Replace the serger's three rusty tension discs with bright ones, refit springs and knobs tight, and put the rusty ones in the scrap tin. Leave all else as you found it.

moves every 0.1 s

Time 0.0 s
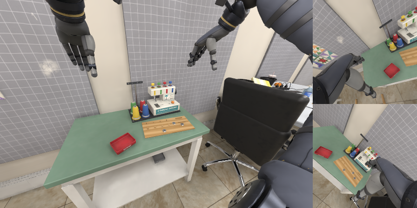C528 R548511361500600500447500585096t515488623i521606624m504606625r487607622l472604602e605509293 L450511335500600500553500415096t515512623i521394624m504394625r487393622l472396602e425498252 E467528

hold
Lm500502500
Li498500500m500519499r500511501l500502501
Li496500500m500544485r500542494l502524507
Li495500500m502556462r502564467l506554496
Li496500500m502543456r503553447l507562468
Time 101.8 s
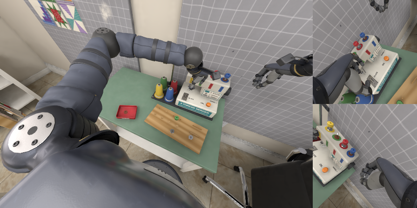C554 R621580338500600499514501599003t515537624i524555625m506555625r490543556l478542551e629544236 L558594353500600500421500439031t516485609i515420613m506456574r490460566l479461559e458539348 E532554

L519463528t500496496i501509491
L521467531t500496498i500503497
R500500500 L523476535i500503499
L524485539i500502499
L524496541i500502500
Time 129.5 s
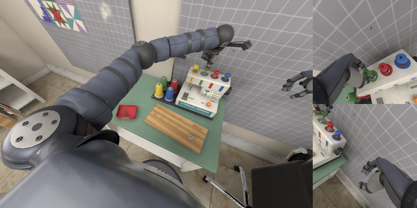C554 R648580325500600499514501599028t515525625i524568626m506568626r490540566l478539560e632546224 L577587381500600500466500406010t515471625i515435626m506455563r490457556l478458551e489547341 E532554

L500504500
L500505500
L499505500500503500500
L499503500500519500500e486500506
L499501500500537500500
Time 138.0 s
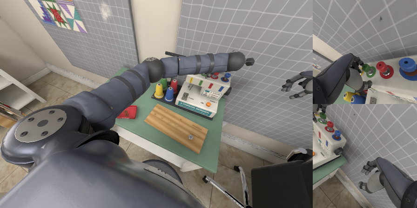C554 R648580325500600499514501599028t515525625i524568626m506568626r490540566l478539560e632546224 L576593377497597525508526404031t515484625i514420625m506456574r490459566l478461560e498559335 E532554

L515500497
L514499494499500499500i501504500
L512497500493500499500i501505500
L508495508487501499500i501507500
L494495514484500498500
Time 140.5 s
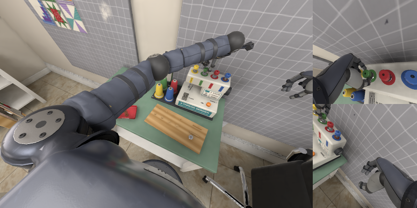C554 R648580325500600499514501599028t515525625i524568626m506568626r490540566l478539560e632546224 L577591382499600500509500400016t515476625i515432626m506456574r490459566l478461560e502554333 E532554

Lt500495500i500506500
Lt500499500i500506500
L500500500i500506500
Lt501493498i501506498
Lt502484496i502513496m500500498r500500497l501499498
Lt502476493i503519492m500500497
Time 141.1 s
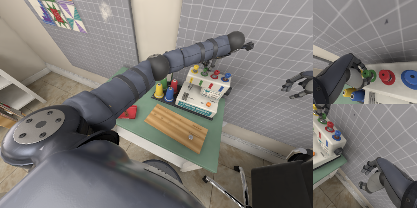C554 R648580325500600499514501599028t515525625i524568626m506568626r490540566l478539560e632546224 L577591382499600500509500400012t515473624i515437626m506456573r490459565l479461559e502554333 E532554

Li503520492r500500497l501499497
L500500500500512499500t503477493i504521492m500500497r500500497l501500497e486499510
L500500500500533499500m500500497
L499500500499547500500m500500497r500500497l500500498
L500500500499551500500m500500497r500500497l500500498
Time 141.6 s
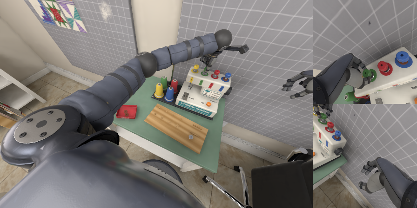C555 R648579325500600499514501599028t515525625i524568626m506568626r490540566l478539560e632546224 L577590382499600499458499409010t518472624i516437625m507456568r490460561l479460555e491556339 E532554

L501500500500551500500
L501500499500549499500t497478493m500500497r500499497l500499498e480503507
L500500499500547499500
L500500499500545500500m500500497r500499498l500499498
L500500499500542500500
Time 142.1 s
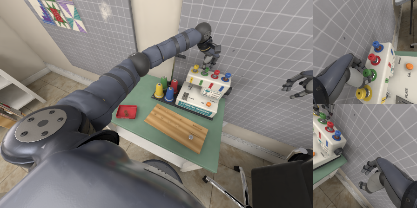C555 R648580325500600499514501599028t515525625i524568626m506568626r490540566l478539560e632546224 L577590382499600500403499475009t521471624i516437625m507456565r490459557l478459552e484557342 E532554

L500500499500527499500t493479493i503522492m500499498r500499499l500499499
L500500498500511499500
hold
Lt490480493r499499499
Lt493484495i503518494r500499499
L500499499t496494498i501507498
L500498499t500501500i500499500r500501500
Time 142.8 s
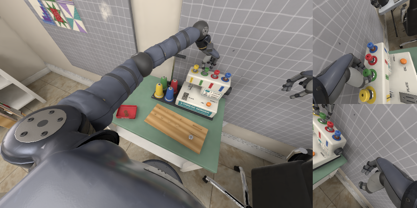C555 R648580325500600499514501599028t515525625i524568626m506568626r490540566l478539560e632546224 L577590382500600500400500491010t522471624i515436626m507455563r490457556l478458551e487557341 E532554

L500493499500500501500t500502500i500498500
L500487499t500503500i500497500
L503480497501497498500t500504500i500497500
L508475494501494496500t497511500i500489500m500500503r500500503l500500502e495490503
L518481487502490494500t495510500i500489500m500500506r500501504l501502505
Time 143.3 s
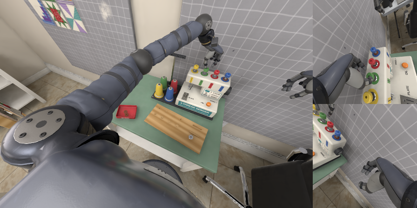C554 R648580325500600499514501599028t515525625i524568626m506568626r490540566l478539560e632546224 L579582380503600501401503487019t521477624i515430626m507455564r490458557l478458552e486553341 E532554

L528491480502487493500t495507500r500501507l500501503
L532498478502486493500t496503500m500500506l501503504
L533498478503486492500m500501505r500501504l501502503
L532500477503486492500m500501504r500500502
L531503478503486492500t499500500m500501503r500500502
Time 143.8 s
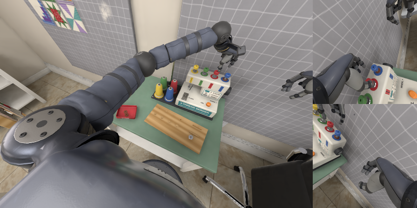C554 R648580325500600499514501599028t515525625i524568626m506568626r490540566l478539560e632546224 L596580369516598508409517462030t516484625i515422626m507456573r490460564l479462558e490556339 E532554

L523516484502488493500l500499501
L512529491501491495500e503516496
L504529497501495497500r500500501l500499501
L500521500l500500501
L499511500
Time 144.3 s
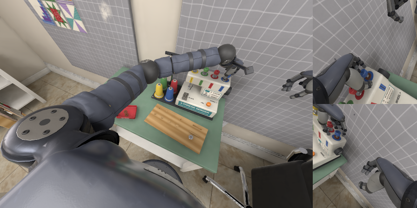C555 R648580325500600499514501599028t515525625i524568626m506568626r490540566l478539560e632546224 L603591364522597513417526451030t515484625i515422626m507456574r490460566l479461559e493563337 E532554

hold
hold
hold
hold
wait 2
L501499499
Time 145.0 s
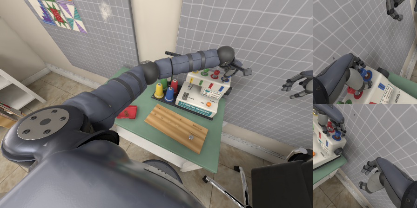C554 R648580325500600499514501599028t515525625i524568626m506568626r490540566l478539560e632546224 L603592364522597513417526451030t515484625i515422626m507456574r490460566l478461559e493563337 E532554

hold
hold
hold
L490500507
L481501512
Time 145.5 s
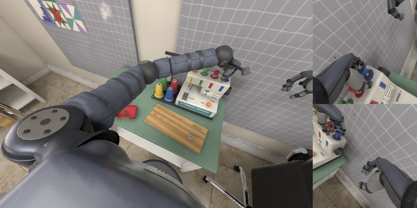C554 R648580325500600500514501599028t515525625i524568626m506568626r490540566l478539560e632546224 L601592366522597513417526451031t515484625i515420626m507456574r490460566l478461559e491563338 E532554

L479501509
L481500502i500504500
L484499493i500508499
L490499485i501509499
L499499481i502509499
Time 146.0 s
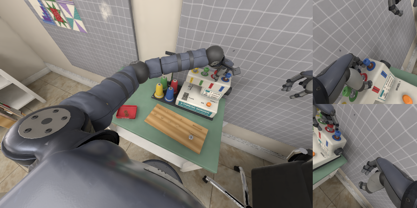C555 R648580325500600499514501599028t515525625i524568626m506568626r490540566l478539560e632546224 L593592365522597514417526450029t515484625i514423625m507456574r490460566l478461559e483565340 E532554

L508499481
L516500487
L519501497
L516501507i501494502
L511501514i500491502e511492497
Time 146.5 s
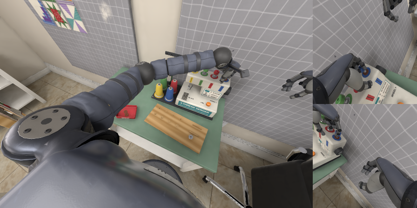C554 R648580325500600500514500599028t515525625i524568626m506568626r490540566l478539560e632546225 L600592362522597513417526451025t515484625i517431624m507456574r490460566l478461559e488565339 E532554

L501501519i499489502
L492501520i498489501
R498500502 L482501518500498500500i498492500
R497499503 L479500508i498500500
L482499495i498505500
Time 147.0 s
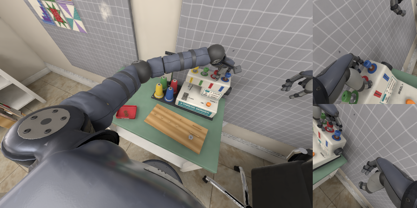C555 R648580325500600499514501599028t515525625i524568626m506568626r490540566l478539560e632546224 L594592367522597513417526450034t515484625i515414626m507456574r490460566l478461559e485564340 E532554

L490498485i498507500
R502499496 L501499481i499509499
R502500497 L510499482i501508499
L517500485i502505499
R502501499 L521501493
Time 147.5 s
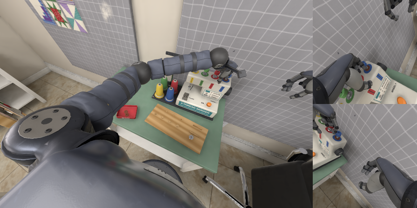C554 R648580325500600500514500599028t515525625i524568626m506568626r490540566l478539560e633546225 L597591361522597513417526450025t515484625i515431624m507456574r490460566l478461559e486565340 E532554

L518502505i501494501
R501501502 L511502515i500491502
L500501520i499490502
R498500502 L491500521i498489501
R498500502 L482500517
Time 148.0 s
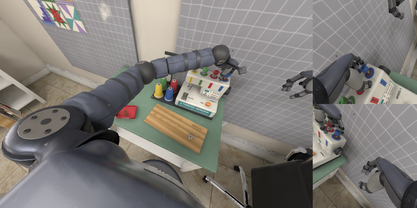C554 R648580325500600500514501599028t515525625i524568626m506568626r490540566l478539560e632546224 L598592367522597513417526451033t515484625i516415626m507456574r490460566l478461559e489564339 E532554

R497499502 L480499507i498501500
L484499495i499506500e484500506
L490499485i499507500
R502500497 L501499482i500507500
L509500483i501507500
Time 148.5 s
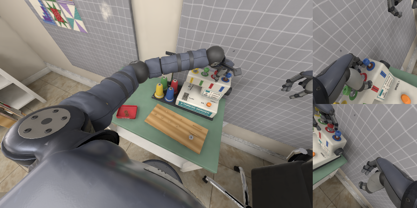C555 R648580325500600499514501599028t515525625i524568626m506568626r490540566l478539560e633546224 L593591364522597514418526449029t515484625i513424625m507456574r490460566l478461559e483565341 E532554

L517500486i502504500
L521501494
R502501499 L518501505i501494500
R501501501 L511501515i500491501
L501501520i499489501
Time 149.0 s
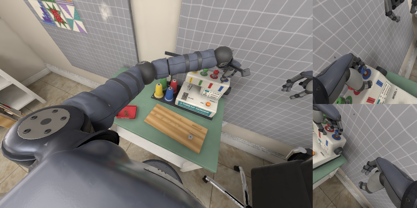C554 R648580325500600500514500599028t515525625i524568626m506568626r490540566l478539560e632546225 L600591363522597513417526451027t515484625i517428625m507456574r490460566l478461559e489564339 E532554

L492500521i498489501
R497500503 L490500518i498493500
Li498501499
L498499502i499503499
R501499498 L500499499i499504500
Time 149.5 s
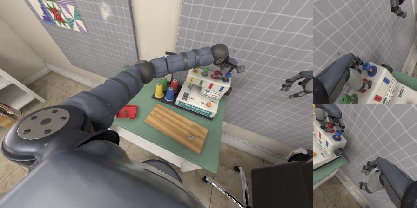C555 R648580325500600499514501599028t515525625i524568626m506568626r490540566l478539560e632546224 L598592368522597513417526450032t515484624i515418625m507456574r490460566l478461559e489564339 E532554

R502500498 L500500498i500504500
R501500499 L494500499i501505501
L486500498i501505500
L485500492i501507500
L489499486i502509500
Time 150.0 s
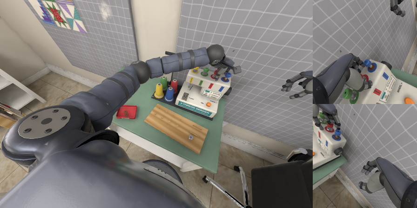C555 R648580325500600499514501599028t515525625i524568626m506568626r490540566l478539560e632546224 L593592366522597513418526450031t515484625i513419625m507456574r490460566l478461559e484565340 E532554

L499499482i502509500
L508500482e506498499
Re501497499 L515501487i502501500
L518501497i501498500
L516501507i501494500
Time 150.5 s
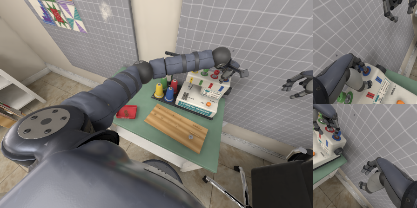C554 R648580325500600500514500599028t515525625i524568626m506568626r490540566l478539560e632545224 L599591361522597513417526450025t515484625i517431625m507456574r490460566l478461559e487564340 E532554

L510501515i500492501
L501500519i499490501
R499500502 L491500521i498488501
L482500518i498491500
R497499503 L478500508i498499500
